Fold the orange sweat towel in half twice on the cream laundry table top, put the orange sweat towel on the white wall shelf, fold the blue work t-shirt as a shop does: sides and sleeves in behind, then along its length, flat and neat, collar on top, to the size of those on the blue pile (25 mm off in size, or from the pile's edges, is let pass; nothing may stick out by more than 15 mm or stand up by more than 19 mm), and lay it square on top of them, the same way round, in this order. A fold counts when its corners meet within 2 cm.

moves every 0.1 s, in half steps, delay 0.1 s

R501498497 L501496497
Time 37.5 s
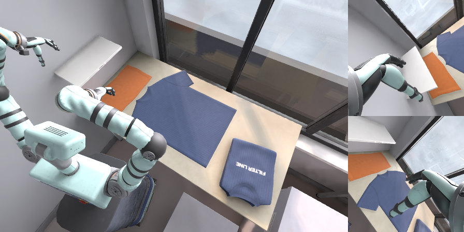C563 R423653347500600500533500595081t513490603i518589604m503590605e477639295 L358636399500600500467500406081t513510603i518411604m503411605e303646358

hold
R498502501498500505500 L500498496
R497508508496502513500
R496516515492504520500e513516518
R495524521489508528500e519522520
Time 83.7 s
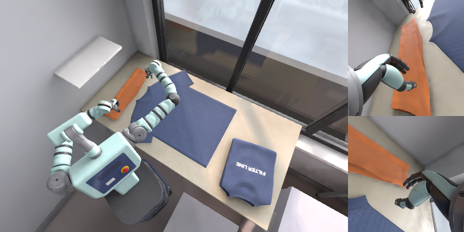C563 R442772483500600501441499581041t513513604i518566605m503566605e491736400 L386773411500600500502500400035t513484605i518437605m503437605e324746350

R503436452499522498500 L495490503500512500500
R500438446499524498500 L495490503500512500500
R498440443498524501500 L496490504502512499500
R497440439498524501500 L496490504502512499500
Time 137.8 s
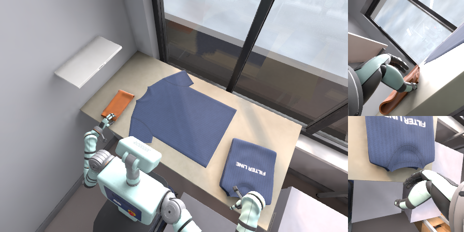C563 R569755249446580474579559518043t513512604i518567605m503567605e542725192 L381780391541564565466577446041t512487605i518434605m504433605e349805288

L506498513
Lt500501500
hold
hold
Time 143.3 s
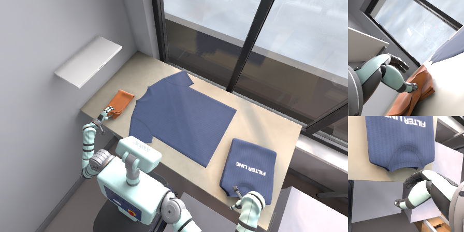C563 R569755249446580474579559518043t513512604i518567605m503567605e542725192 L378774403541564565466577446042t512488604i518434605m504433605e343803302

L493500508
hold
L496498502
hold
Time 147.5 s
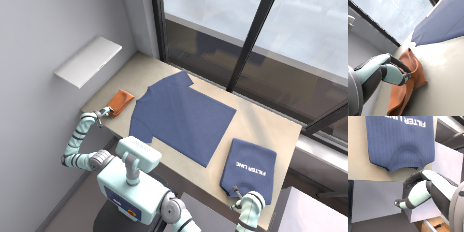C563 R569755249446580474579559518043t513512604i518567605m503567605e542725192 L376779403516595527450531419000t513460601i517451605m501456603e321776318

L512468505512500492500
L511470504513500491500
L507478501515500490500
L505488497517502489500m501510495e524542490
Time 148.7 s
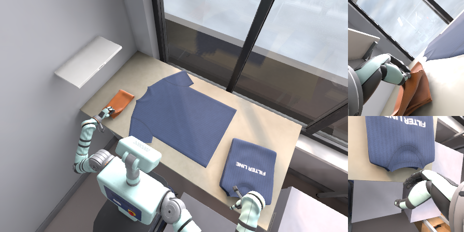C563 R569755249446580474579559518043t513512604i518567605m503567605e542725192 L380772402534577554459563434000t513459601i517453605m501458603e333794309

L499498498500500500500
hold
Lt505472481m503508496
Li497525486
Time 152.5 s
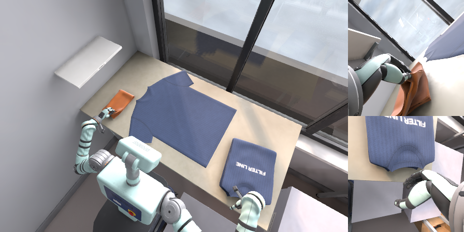C563 R569755249446580474579559518043t513512604i518567605m503567605e542725192 L380773402534577554459564435000t514459602i518455605m504460604e333795308

L496510497507500496500
L497514495508500494500
L497516495508500494500
L496518496509500496500
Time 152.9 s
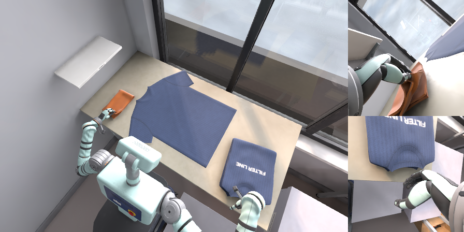C563 R569755249446580474579559518043t513512604i518567605m503567605e542725192 L380775402536574557461568438000t514459602i518455605m504460604e337798305

L496518496509500496500e532524479
L496516496506500495500e530522483
L497512495506500495500t504470479i497526485
L499504498t503478487i498520490m500505497
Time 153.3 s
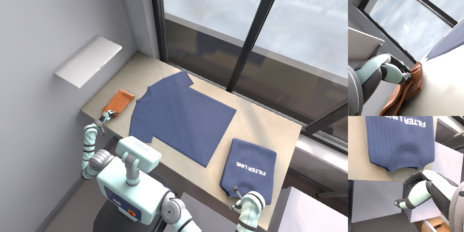C563 R569755249446580474579559518043t513512604i518567605m503567605e542725192 L380779401539569562464573442000t514459602i518455605m504460603e343803300

L501494502t500494497i499508496m500499499
L500492504t499512502i500494500m499488502
L500492504t499509502i500499500m499493502
L501494502t498516502i499494500m499488502
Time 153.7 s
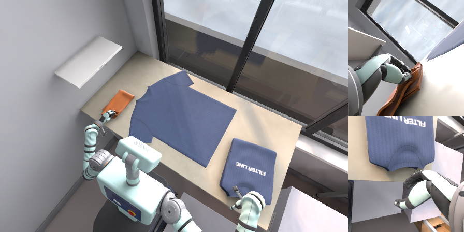C563 R569755249446580474579559518043t513512604i518567605m503567605e542725192 L380779401539567563464574443000t514461602i519452605m504457603e344804300

L501494502t498512502i499498500m500494501
L501492502t499516501i499493500m500492500
L502492504t499510500i500498500m500499500
L500492504t500513499i500493500m500495500
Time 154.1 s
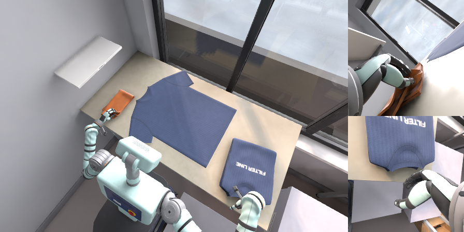C563 R569755249446580474579559518043t513512604i518567605m503567605e542725192 L380778402539567563464574443017t512476605i517447605m503446605e344804302

L499494503t500508500i500497500m500498500
L501494502t500512499i500493500m500493500
L501494502t500514499i500492500m500492500
L498496496t500513499
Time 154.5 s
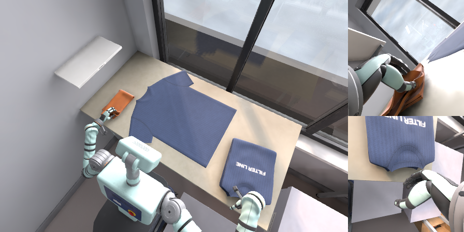C563 R569755249446580474579559518043t513512604i518567605m503567605e542725192 L381777403539567563464574443031t512485604i517441606m503441605e343804303

L496500488
L496502482t500507500
L494502483t501506501
L491502482
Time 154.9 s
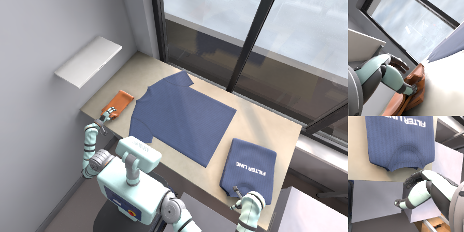C563 R569755249446580474579559518043t513512604i518567605m503567605e542725192 L381777401539567563464574443043t512491603i518435606m503435605e343803301

L491502482t502505501
L489502483
L488500481t501506501
L487500482t501506501
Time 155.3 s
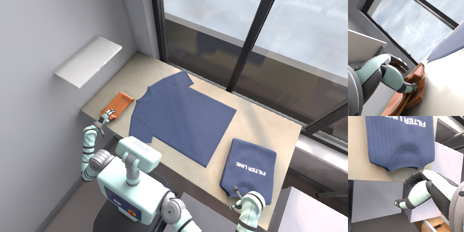C563 R569755249446580474579559518043t513512604i518567605m503567605e542725192 L379777398539567563464574443041t513488604i518435606m503435605e343802297

L487500482e503500483
L488500484e505500484
L488500486
L488498486t500507500
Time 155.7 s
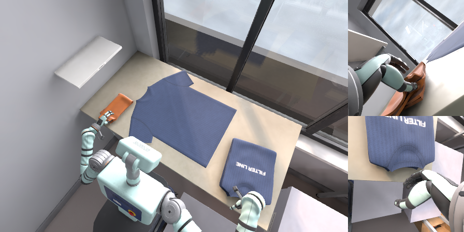C563 R569755249446580474579559518043t513512604i518567605m503567605e542725192 L377777394539567563464574443040t513487605i518435606m503435605e343802293

L490500485
hold
L496500497t499506500
hold
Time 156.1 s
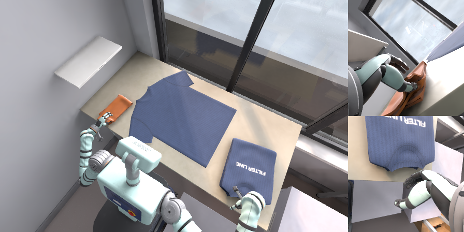C563 R569755249446580474579559518043t513512604i518567605m503567605e542725192 L376777392539567563464574443040t513488605i518435606m503435605e343801289

hold
Le478480491
Le437436478
Lt499505500e415400473
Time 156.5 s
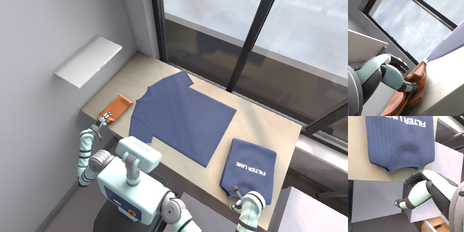C563 R569755249446580474579559518043t513512604i518567605m503567605e542725192 L376777392539567563464574443040t513488605i518435606m503435605e340799289

Le417384481
Le424374495
Le435372508
Le454396516
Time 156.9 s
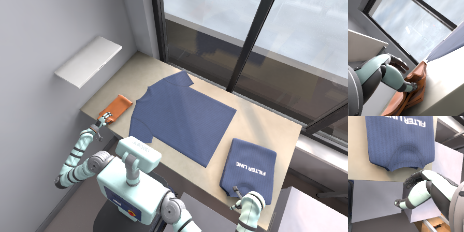C563 R569755249446580474579559518043t513512604i518567605m503567605e542725192 L376777392539567563464574443040t513488605i518435606m503435605e322774285

Lt499505500e479438512
Le491474504
Le498492501
Lt499504500e501496502
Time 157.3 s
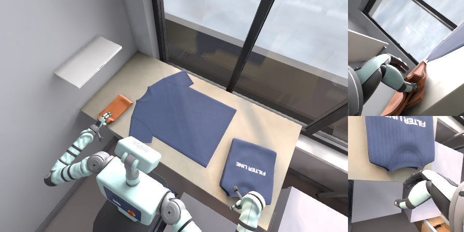C563 R569755249446580474579559518043t513512604i518567605m503567605e542725192 L376777392539567563464574443041t513488605i518435606m503435605e316759287

Le500498500
L497494499e496488502
L497488499e496480504
L498488496e496484500
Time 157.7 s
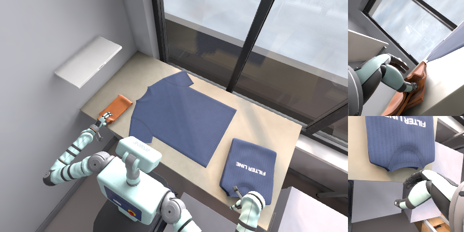C563 R569755249446580474579559518043t513512604i518567605m503567605e542725192 L376776392539567563464574443041t513488605i518435606m503435605e316757287

L499490494e498490501
L497492490t499501500e504496494
L498494487e504494487
L500494482t499500500e504496480
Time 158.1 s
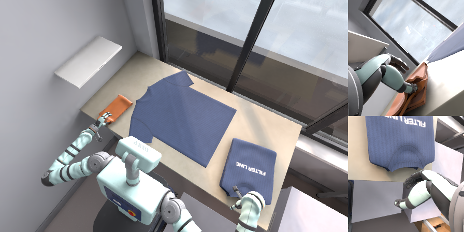C563 R569755249446580474579559518043t513512604i518567605m503567605e542725192 L375774390539567563464574443043t512490605i518435606m503435605e315755286

L500496478t500498500e507500479
L497496477t501497500e509502478
L496498479
L496498482
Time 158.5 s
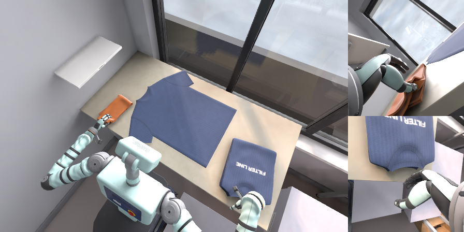C563 R569755249446580474579559518043t513512604i518567605m503567605e542725192 L376774386539567563464574443041t512488605i518435606m503435605e317754281

L496498482
L495498480
L493500481
L492500484500502500500e506496481
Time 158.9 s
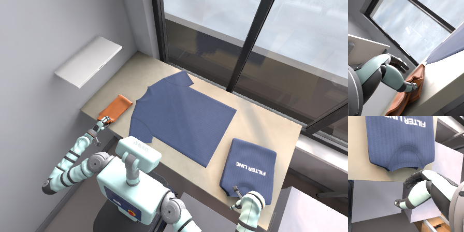C563 R569755249446580474579559518043t513512604i518567605m503567605e542725192 L375774382539567563464574443040t512487605i518435606m503435605e319756276

L492500484e501476488
L491500487500500500500e502480486
L491500487e506494486
L491502487
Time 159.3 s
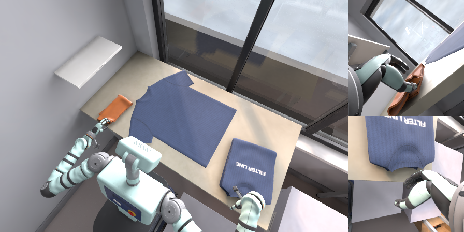C563 R569755249446580474579559518043t513512604i518567605m503567605e542725192 L373774379540567563464574443040t512487605i518435606m503435605e321753272

L492502488
L494500492
hold
hold
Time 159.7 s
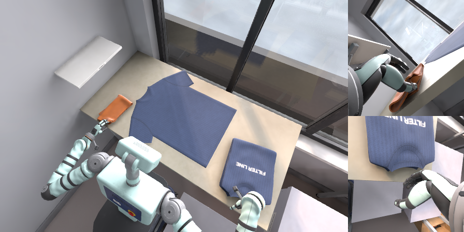C563 R569755249446580474579559518043t513512604i518567605m503567605e542725192 L372775377540567563464574443040t512487605i518435606m503435605e322753269

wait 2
L497498499498504501500
L498500501496508502500
L497500504496512502500
L496500506497514504500
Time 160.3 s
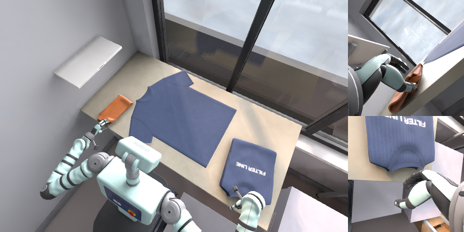C563 R569755249446580474579559518043t513512604i518567605m503567605e542725192 L372775377541568561462573444040t512487605i518435606m503435605e321752270

L498500510496514504500
L499500512496514504500e486494529
L500500513496514504500e487498531
L501498515495514503500e487496536
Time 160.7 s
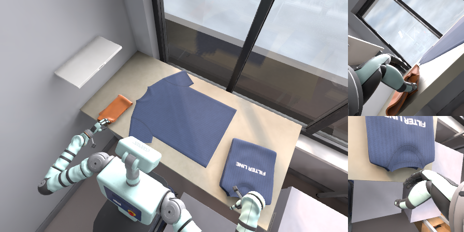C563 R569755249446580474579559518043t513512604i518567605m503567605e542725192 L372776379545571554453570446040t512487605i518435606m503435605e318750276

L504496516496512502500e487496536
L507498519496508502500e488500535
L510498524498504501500e490504538
L514496529e491512536
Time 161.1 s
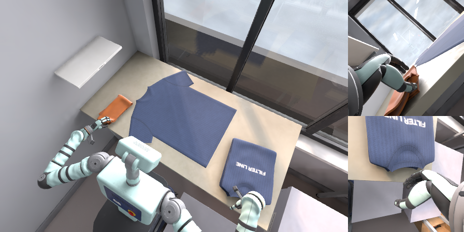C563 R569755249446580474579559518043t513512604i518567605m503567605e542725192 L374776383548574546447567448040t512487605i518435606m503435605e315750286

L510492520e495506525
L503486505e497498508
L499482498e499498498
L499480498e500494504
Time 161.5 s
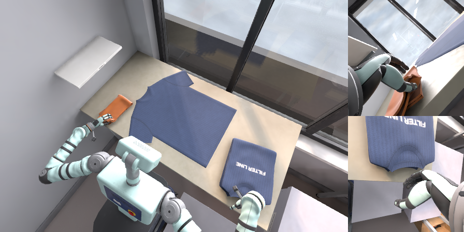C563 R569755249446580474579559518043t513512604i518567605m503567605e542725192 L375775387548574546447567448040t512487605i518435606m503435605e314750289

R499498498 L501482502e498494505
L502482504e498498505
L500480504e498500505
L499478507e498498510
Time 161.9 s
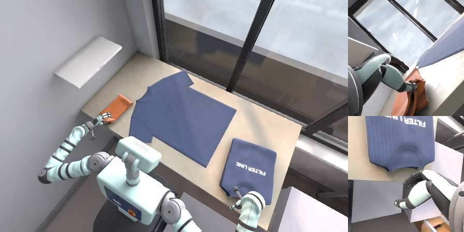C563 R569755249446580474579559518043t513512604i518567605m503567605e542725192 L376771387548574547447567448040t512487605i518435606m503435605e314749289

L500480509e497496513
L498482510e497496513
L499482512e496498515
L501484511e497500517
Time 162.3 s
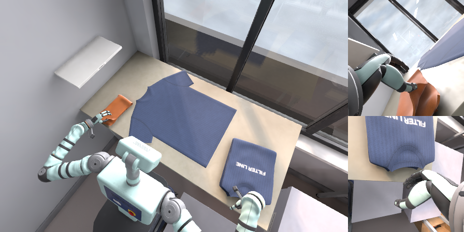C563 R569755249446580474579559518043t513512604i518567605m503567605e542725192 L376767390548574546447567448040t512487605i518435606m503435605e313748292

L501486511e498498519
L500486513e498498519
L500486513e498502514
L502488513e498504514
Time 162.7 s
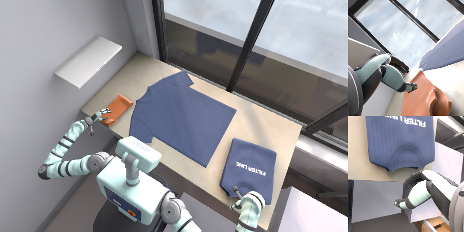C563 R569755249446580474579559518043t513512604i518567605m503567605e542725192 L376764393548574546447567448040t512487605i518435606m503435605e313748295

L502488513e498500519
L501490511e498504514
hold
hold
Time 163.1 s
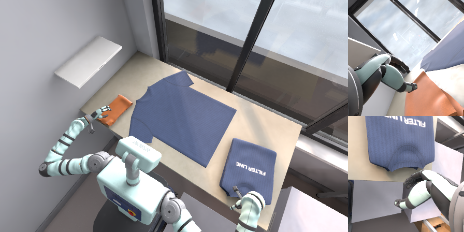C563 R569755249446580474579559518043t513512604i518567605m503567605e542725192 L377762396548574546447567448040t512487605i518435606m503435605e312749298

hold
hold
L496496506496500504500t500502500i500497500m500497500
L498498514490498512500t500508500i500492500m500491500
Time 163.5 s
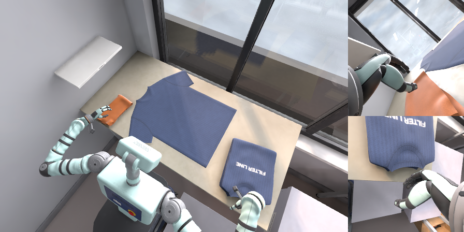C563 R569755249446580474579559518043t513512604i518567605m503567605e542725192 L377762396548575546447567448040t512487605i518434606m503434605e313749298

L499498516487498513500t500511500i500489500m500488500e496450533
L499500516487498513500i500491500e499462534
L498502519487498513500e501458533
L500504518485498514500e504456536
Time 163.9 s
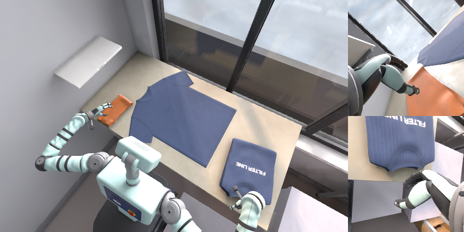C563 R569755249446580474579559518043t513512604i518567605m503567605e542725192 L376763400540583539441555441062t512497605i518423606m503423606e312739304

L501504520486496516500e505460538
L500506518486496516500e506466539
L497508517483498515500e509470540
L500510518483498515500e510476542
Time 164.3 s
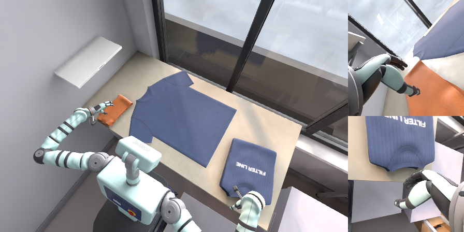C563 R569755249446580474579559518043t513512604i518567605m503567605e542725192 L376765404529591529437541434064t512499605i518422606m503422605e313731312

L501512520484496517500e510484542
L500514518484496517500e509488540
L500520513486498516500e511494539
L500526513486498516500e511496539
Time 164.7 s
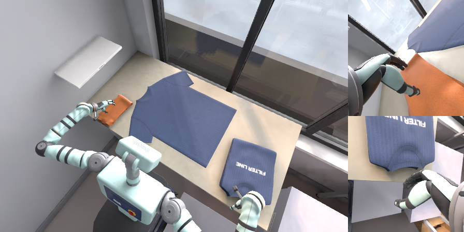C563 R569755249446580474579559518043t513512604i518567605m503567605e542725192 L376769408517597517434523428064t512499605i518422606m503422605e315727321

L500530513485498514500e511500539
L499530512487498513500e512502537
L498530510488498513500e512504534
L500526509490498512500e512506532
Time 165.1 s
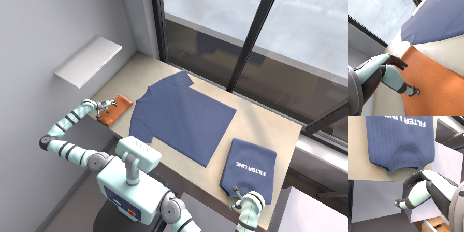C563 R569755249446580474579559518043t513512604i518567605m503567605e542725192 L376777411506600506433508426064t512499605i518422606m503422605e317727330

L500514504495498507500e508504521
hold
hold
hold
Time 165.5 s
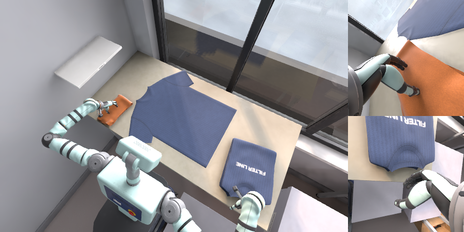C563 R569755249446580474579559518043t513512604i518567605m503567605e542725192 L376780412502600502434502425064t512499605i518422606m503422605e318728334

hold
hold
hold
L502496499
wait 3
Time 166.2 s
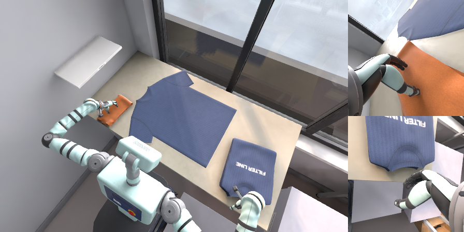C563 R569755249446580474579559518043t513512604i518567605m503567605e542725192 L376780412502600502434503425064t512499605i518422606m503422605e319728334

L499498498
L499500498
L499500498
L499500498
L499502498
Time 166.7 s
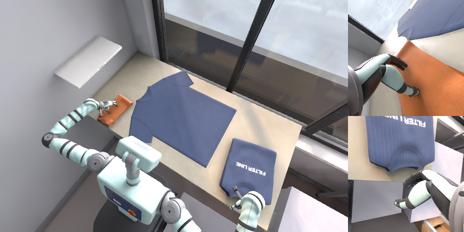C563 R569755249446580474579559518043t513512604i518567605m503567605e542725192 L376780412502600502434503425064t512499605i518422606m503422605e319728334

L499502498
hold
hold
L499500498t501501500
hold
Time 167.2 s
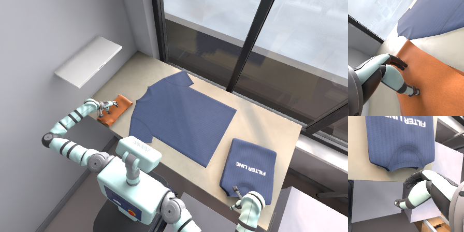C563 R569755249446580474579559518043t513512604i518567605m503567605e542725192 L376781412502600502434503425064t512499605i518422606m503422605e319728334

Lm501501500
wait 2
L496500497i500500499
L495500494500498500500
L491498491500494500500m500500499
L486500489500494500500i501500500
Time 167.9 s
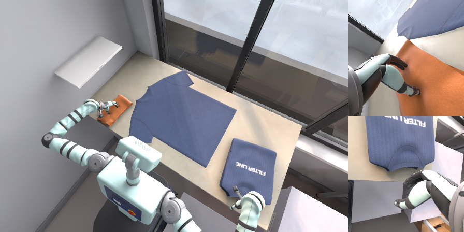C563 R569755249446580474579559518043t513512604i518567605m503567605e542725192 L376781411502600502435503424064t513499605i518422605m504422605e318728333

L484500486500492500500
L484500486500492500500
L484500486500492500500t500501499
L484500486500492500500i500501501m499501501
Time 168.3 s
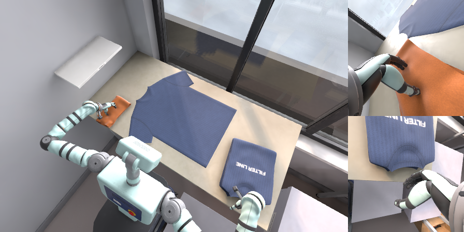C563 R569755249446580474579559518043t513512604i518567605m503567605e542725192 L373781409501600502439503421064t513499605i518422605m504422604e317729329

L485500487500494500500i499501501
L488500490500496500500
L490500494500496500500i499502500
Lt500501500
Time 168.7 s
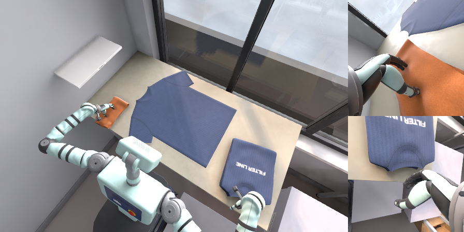C563 R569755249446580474579559518043t513512604i518567605m503567605e542725192 L370781406501600502443503418064t513499604i518422606m503422605e316729326

hold
Lt500502501i500501500m500501500
hold
L496488496
L494468492t499501500e496510493
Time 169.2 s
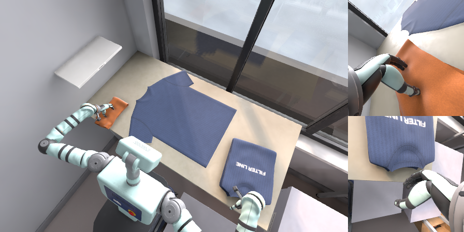C563 R569755249446580474579559518043t513512604i518567605m503567605e542725192 L370781406501600502444503417064t513499605i517423605m503423605e315729325

L492460488e495518489
L491464487504500498500i500499500e492522484
L490474485508502494500t500499500m500499500e490534476
L488482479513502489500e491538464
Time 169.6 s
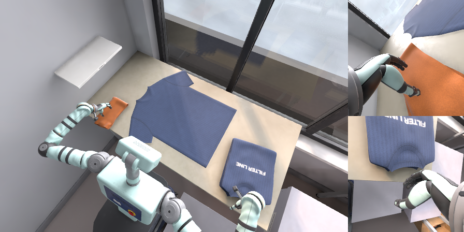C563 R569755249446580474579559518043t513512604i518567605m503567605e542725192 L368773403503600506443507418064t512500605i517423605m503423605e313735320

L485488474514502488500e490542453
L484488472515502490500e493544450
L480490470516502488500e497544444
L479492468516502488500e501550444
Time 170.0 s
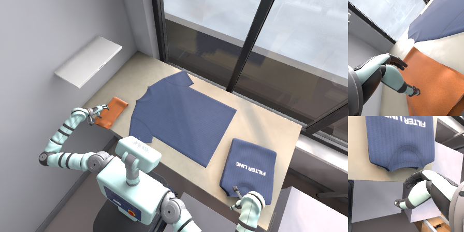C563 R569755249446580474579559518043t513512604i518567605m503567605e542725192 L365771399511598516443519420064t512499605i517423605m503422605e312742312

L479492466516502488500e505550444
L479494466518504487500
L479496466518504487500
L479496468516502488500
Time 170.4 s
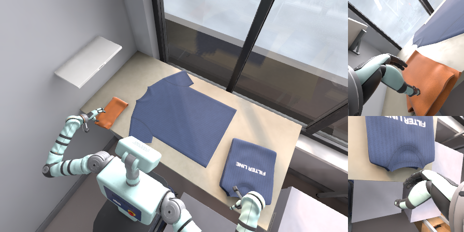C563 R569755249446580474579559518043t513512604i518567605m503567605e542725192 L361770392521593529444536425064t512499605i517423605m503422605e313754298

L480498470516502488500
L481500471517502485500
L481504471517502485500
L481510471516502488500
